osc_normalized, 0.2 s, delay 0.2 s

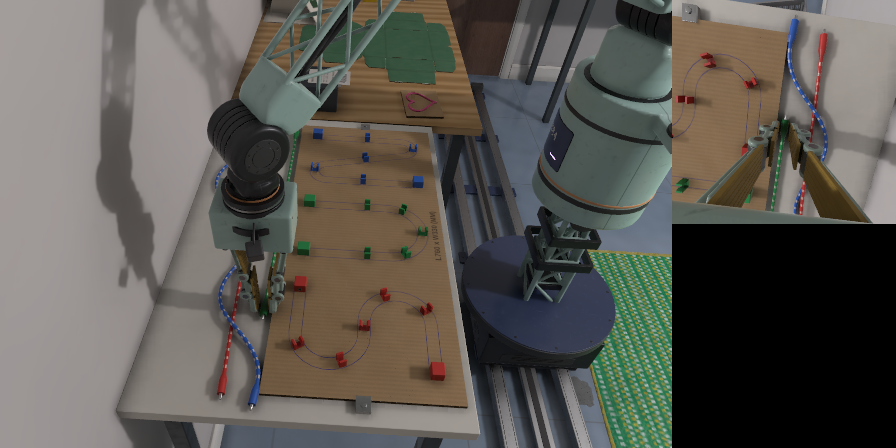R 799 544 24, -1 0 -100, 100 0 -1, 20. Camera 677 1101 757, 0 -72 -70, -100 -4 4

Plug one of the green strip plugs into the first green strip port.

[0.022, 0.001, -0.002, 0.000, 0.000, 0.000, 0.77]
